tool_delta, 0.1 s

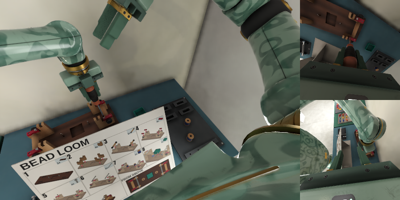R -105 138 296, -61 70 -36, -51 0 86, 44. L -214 370 328, 0 100 0, 77 0 64, 29. Base. Head -31 50. Camera 606, 0 77 64, 100 0 0

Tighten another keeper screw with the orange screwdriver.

R500500500 L500500507500500490490 B500500500 E500500
